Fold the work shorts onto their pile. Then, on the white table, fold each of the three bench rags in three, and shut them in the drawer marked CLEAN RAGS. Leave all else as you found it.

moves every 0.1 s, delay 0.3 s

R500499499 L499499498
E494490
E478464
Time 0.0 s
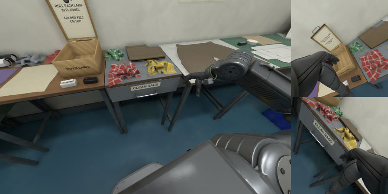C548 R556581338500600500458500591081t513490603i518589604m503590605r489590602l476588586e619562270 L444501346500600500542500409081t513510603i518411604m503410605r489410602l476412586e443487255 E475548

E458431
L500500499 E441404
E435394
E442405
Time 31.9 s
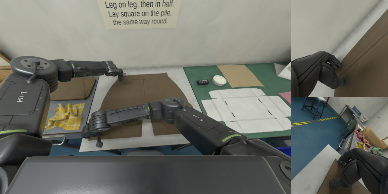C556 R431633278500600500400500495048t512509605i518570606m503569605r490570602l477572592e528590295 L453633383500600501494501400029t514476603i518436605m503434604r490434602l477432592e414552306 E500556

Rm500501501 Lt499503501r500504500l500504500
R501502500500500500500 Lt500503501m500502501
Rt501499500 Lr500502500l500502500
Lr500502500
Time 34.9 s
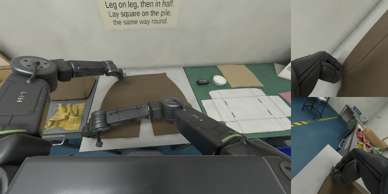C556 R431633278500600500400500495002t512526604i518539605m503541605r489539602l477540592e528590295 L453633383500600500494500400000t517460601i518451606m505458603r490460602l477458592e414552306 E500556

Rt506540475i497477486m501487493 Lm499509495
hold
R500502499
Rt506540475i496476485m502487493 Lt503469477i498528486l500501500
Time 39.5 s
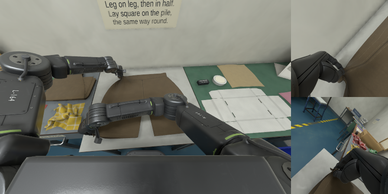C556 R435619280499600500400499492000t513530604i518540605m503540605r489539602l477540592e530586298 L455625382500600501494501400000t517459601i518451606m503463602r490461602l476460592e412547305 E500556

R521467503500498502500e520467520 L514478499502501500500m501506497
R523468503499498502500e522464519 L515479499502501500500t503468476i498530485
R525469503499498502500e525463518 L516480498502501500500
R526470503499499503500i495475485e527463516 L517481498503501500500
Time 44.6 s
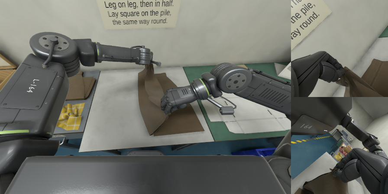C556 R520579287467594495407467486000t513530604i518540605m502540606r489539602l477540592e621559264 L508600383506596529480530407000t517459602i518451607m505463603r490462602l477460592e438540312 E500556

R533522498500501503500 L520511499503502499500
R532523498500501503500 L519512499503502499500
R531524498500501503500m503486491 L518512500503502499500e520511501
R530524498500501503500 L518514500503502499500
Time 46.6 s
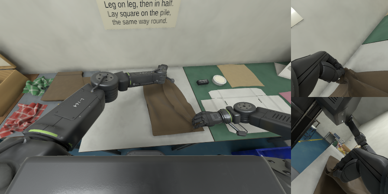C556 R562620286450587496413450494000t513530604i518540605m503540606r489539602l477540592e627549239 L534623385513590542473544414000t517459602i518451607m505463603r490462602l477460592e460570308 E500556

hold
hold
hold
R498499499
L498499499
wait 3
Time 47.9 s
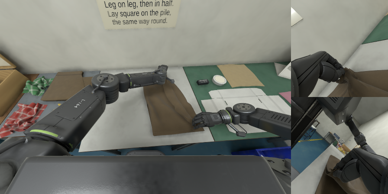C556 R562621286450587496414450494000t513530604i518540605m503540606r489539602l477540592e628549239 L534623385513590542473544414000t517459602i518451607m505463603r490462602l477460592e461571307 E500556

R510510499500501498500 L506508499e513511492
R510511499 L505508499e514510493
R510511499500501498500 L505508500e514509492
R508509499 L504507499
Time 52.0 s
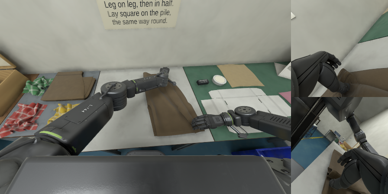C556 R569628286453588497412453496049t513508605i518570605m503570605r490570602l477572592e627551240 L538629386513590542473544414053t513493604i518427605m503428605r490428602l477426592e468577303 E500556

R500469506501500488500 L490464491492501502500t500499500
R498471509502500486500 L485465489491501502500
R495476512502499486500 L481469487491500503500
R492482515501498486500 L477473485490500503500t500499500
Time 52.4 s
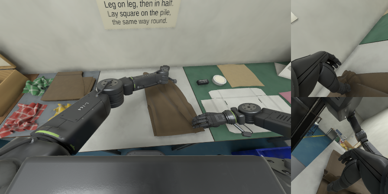C556 R570621288460592498408460495070t513498605i518580606m503580605r490581602l477580590e627546237 L536621384512592537473539412055t513495604i518428605m503428605r490428602l477426592e462573306 E500556

R489485519501498486500 L473476484490500503500e469481509
R486487523501498486500 L468478482490500503500
R483488526502498486500 L463481481490500503500
R480489529502498486500 L458483479489500503500
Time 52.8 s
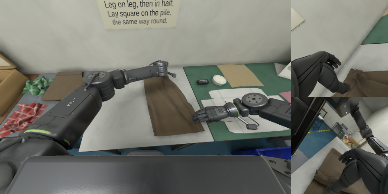C556 R568615292475597499403475493071t513497605i518580606m503581605r490581602l477580590e628544237 L530612380509596528472529409054t513494604i518428605m503428605r490428602l477426592e453567310 E500556

R476490532502498486500 L454484478489500503500
R473491536502498486500 L449486477489500504500e452486497
R470493539502499486500e484536552 L445489475489500504500e449486493
R466494543502499486500e477534559 L440491473490500504500e446488490
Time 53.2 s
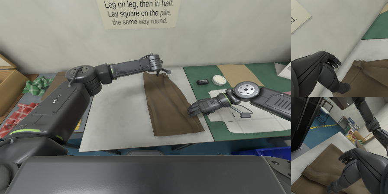C556 R563612301490600499401490490071t513497605i518580606m503581605r490581602l477580590e627553245 L518607374506598517471518406054t513494604i518428605m503428605r490428602l477426592e439563311 E500556

R464496544502498486500e472526563 L438493472490500503500e446489486
R467496539502498488500e472516557 L445495475491500502500
R472497531502499490500e476505546 L455497480492500502500
R482498519e484498530 L472498487
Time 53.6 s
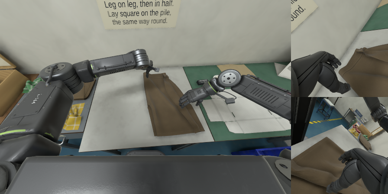C556 R554610315506600500401506488071t513497605i518580606m503581605r490581602l477580590e621564263 L500604365502600507470507405054t513494604i518428605m503428605r490428602l477426592e422559308 E500556

Re492498515 L485499493
hold
hold
hold
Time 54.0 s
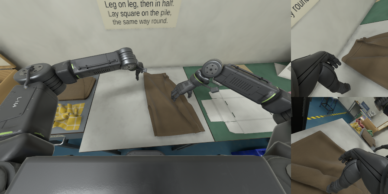C556 R548609323514599502402514487071t513497605i518580606m503581605r490581602l477580590e615565274 L489603360500600500470500405054t513494604i518428605m503428605r490428602l477426592e413557304 E500556

hold
hold
R495501506500499499500e494498510
R491504515e489497518
R485508526500499498500e481494529
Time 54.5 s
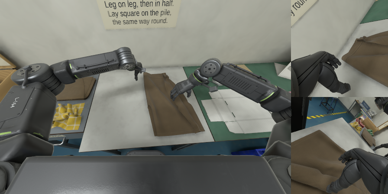C556 R548609323514599502402514487071t513497605i518580606m503581605r490581602l477580590e615565274 L488603360500600500470500404054t513494604i518428605m503428605r490428602l477426592e413557304 E500556

R482512535501500497500e476493534
R482516539501500496500e472492536
R484520539502500495500
R487523537502500495500
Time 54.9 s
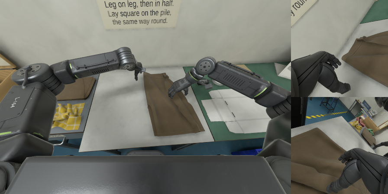C556 R544612330516599502402516486071t513497605i518580606m503581605r490581602l477580590e610563282 L488603360500600500470500404054t513494604i518428605m503428605r490428602l477426592e413557304 E500556

R490525535502500495500
R494527533501500496500
R497529530501499497500
R500527524
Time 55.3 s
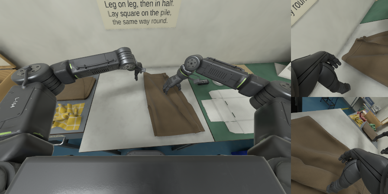C556 R540619342521598503403521487071t513497605i518580606m503581605r490581602l477580590e601564291 L488603360500600500470500404054t513494604i518428605m503428605r490428602l477426592e413557304 E500556

R502523517
R505515509501500499500
R508508504
R512503501
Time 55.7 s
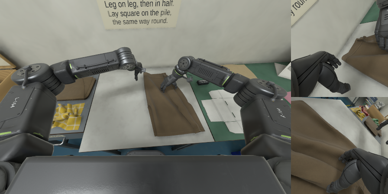C556 R540627351523597503404523486071t513497605i518580606m503581605r490581602l477580590e594567296 L488603360500600500470500404054t513494604i518428605m503428605r490428602l477426592e413557304 E500556

R516501500
R518500500
R520500500
R520499500
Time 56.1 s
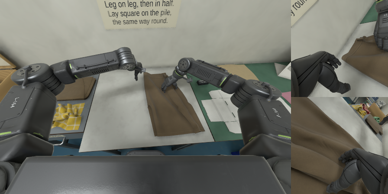C556 R543630352524597503404524486071t513497605i518580605m503581605r490581602l477580590e594568296 L488603360500600500470500404054t513494604i518428605m503428605r490428602l477426592e413557304 E500556

R521499500m500499500
R520498500
R520498500
R520498499e507495496
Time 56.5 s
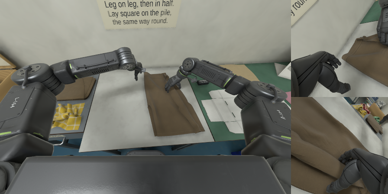C556 R549630353524597503404524486071t513497605i518581605m503581605r490581602l477580590e597568294 L488603360500600500470500404054t513494604i518428605m503428605r490428602l477426592e413557304 E500556

R520498499
R520498499
R520498499e506494496
R520498499e506493496
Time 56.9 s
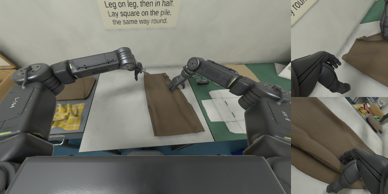C556 R556629353524597503404524486071t513497605i518581605m503581605r490581602l477580590e599567292 L488603360500600500470500404054t513494604i518428605m503428605r490428602l477426592e413557304 E500556

R520499498e506492497
R520499498
R520499498
R520499498
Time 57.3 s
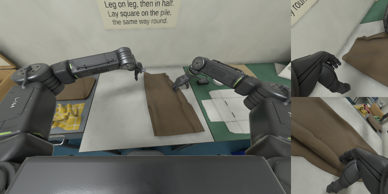C556 R562629353524597504404524486071t513497605i518581605m503581605r490581602l477580590e602565290 L488603360500600500470500404054t513494604i518428605m503428605r490428602l477426592e413557304 E500556

R520499498
R516499498
R512499498
R507499499
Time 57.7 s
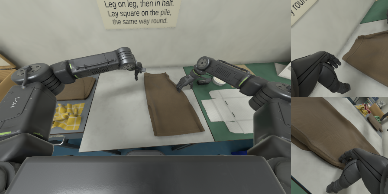C556 R569629352524597504404524486071t513497605i518581605m503581605r490581602l477580590e604564289 L488603360500600500470500404054t513494604i518428605m503428605r490428602l477426592e413557304 E500556

hold
R501499499
hold
hold
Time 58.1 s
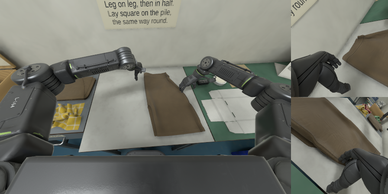C556 R572629352524597504404524486071t513497605i518581605m503581605r490581602l477580590e605564288 L488603360500600500470500404054t513494604i518428605m503428605r490428602l477426592e413557304 E500556

R506499498t500498500i500502500m500502500r500502500l499503498 Lt500505500i500495500m500495500r500494500l500494498
R512499498 Lt500510500i500489500m500489500r500489500l500490496
R517498497500501500500m500502500r500502500 Lt500510500
R518497497
R514493497500504501500 L500500497i500499500
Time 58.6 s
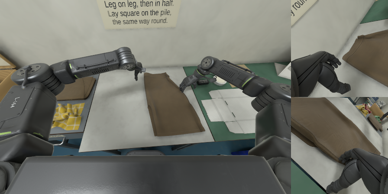C556 R574629352524597503404524486074t512496605i518582605m503582605r490583602l477580590e605564287 L488603360500600500470500404063t513498604i518422606m503423605r489422602l477421590e413557304 E500556

R508488496500508502500 L502501494500498500500
R504479495500513504500 L503503491500497500500
R501474495501517506500 L505504489501496500500
R501474494501520507500 L507505487501495500500
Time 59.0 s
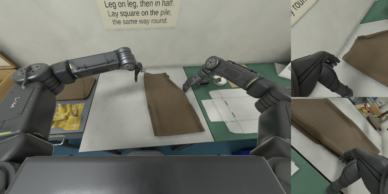C556 R579627351523597502403523490075t512495605i518583605m503583605r490583602l477580590e607563285 L488603359500600500471500404075t513505604i518417606m503417605r489417602l477418589e413557304 E500556

R501479493500521507500 L507506486500495500500e506499503
R500486493501522506500e514492482 L508506486500495500500e506496504
R499492493501523505500 L507506487500495500500e507494504
R498495493502523503500 L507506487500495500500e507493504
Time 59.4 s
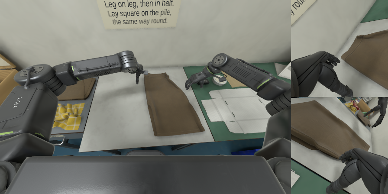C556 R579620350517599499402517510075t513495605i518583605m503583605r490583602l477581589e612561280 L491605356500600500476500403075t513505604i518417606m503417605r489417602l477418589e414558305 E500556

R497496492502523503500 L507506486500495500500e508495504
R496497492502523502500 L508506486500496500500e508495504
R495498492502523502500 L508506486500495500500e508496504
R494498492502523502500 L508506486500495500500e511494505
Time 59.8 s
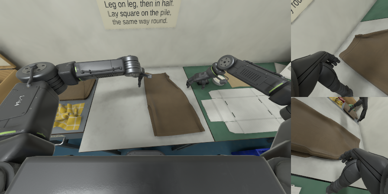C556 R579618348512599497407512534075t513495605i518583605m503583605r490583602l477581589e617558274 L493607352500600500481500402075t513505604i518417606m503417605r489417602l477418589e416556306 E500556

R492498492502523502500 L508506486500495500500e511494505
R492498491502524502500 L508505487500496500500e512494505
R491498491502524502500 L508506487500496500500e513495505
R489498491502523502500 L509506487500495500500e513495505
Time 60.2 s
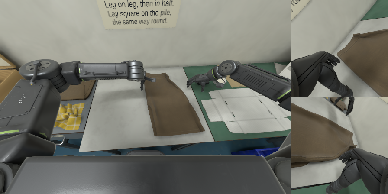C556 R577618346509599496419510557075t513495605i518583605m503583605r490583602l477581589e620557268 L496610348500600500486500401075t513505604i518417606m503417605r489417602l477418589e419555307 E500556

R488498492502523502500 L509506486500495500500e514495505
R487499492502523502500 L509506486500495500500e515494505
R487499491502523502500 L509506486500495500500e515495505
R486498491502523502500 L509506487500495500500e513497504
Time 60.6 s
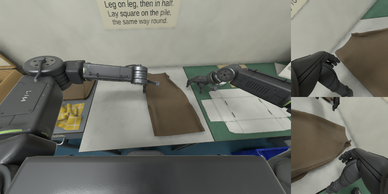C556 R574617343507600496436507576075t513495605i518583605m503583605r490583602l477582589e622556264 L499611344500600500491500400075t513505604i518417606m503417605r489417602l477418589e423553309 E500556

R485498491502523502500 L509506487500495500500e514497504
R484498491502523502500 L509506487500496500500e516496504
R483499491502524502500 L509507487500496500500e517495504
R482499491503524502500 L510506487500496500500e518493504
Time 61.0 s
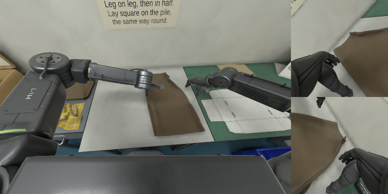C556 R570617341504600497457504590075t513495605i518583605m503583605r490583602l477582589e622556263 L502614340500600500497500400075t513505604i518417606m503417605r489417602l477418589e427552310 E500556

R482499491503523502500 L510506487500495500500e520491504
R484499492502519502500 L508505489500496500500e517492503
R487499493502515502500 L506504491500497500500e513494502
R491499496501509501500 Le508495502
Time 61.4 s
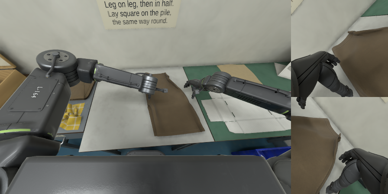C556 R565617338502600499482501598075t513495605i518583605m503583605r490583602l477582589e622557264 L505616336500600500502500400075t513505604i518417606m503417605r489417602l477418589e433549312 E500556

R495499497
R497499498500502500500
hold
R499499499
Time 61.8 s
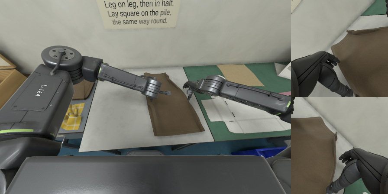C556 R562617337500600500495500600075t513495605i518583605m503583605r490583602l477582589e621559266 L507617334500600500504500400075t513505604i518417606m503417605r489417602l477418589e436547312 E500556

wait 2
R499503500 L500503499
R499508500 L500508499e505499502
R498516500 L501516499e509498502
R497521500 L501521499500499499500e514497502
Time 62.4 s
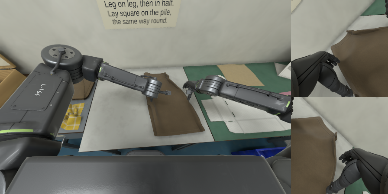C556 R562617337500600500495500600075t513495605i518583605m503583605r490583602l477582589e621559266 L507617334500600500504500400075t513505604i518417606m503417605r489417602l477418589e436547312 E500556

R497525500 L502525499e516498502
R497525501 L501525498e515502502
R497521501 L501521499
R498517500 L500516499
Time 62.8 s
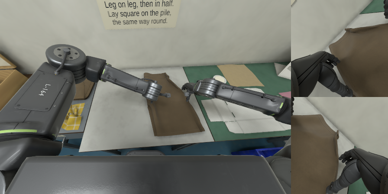C556 R561624337500600500495500600075t513495605i518583605m503583605r490583602l477582589e620562267 L508624334500600500505500400075t513505604i518417606m503417605r489417602l477418589e440547313 E500556

L500510499
R499505499
hold
L499500499
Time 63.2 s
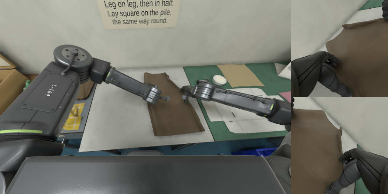C556 R561629338500600500495500600075t513495605i518583605m503583605r490583602l477582589e618564268 L508629334500600500505500400075t513505604i518417606m503417605r489417602l477418589e442548313 E500556

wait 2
R499500499 L499500499
R499501499 L499501499
R499502499 L499502499
R499503499 L499503499
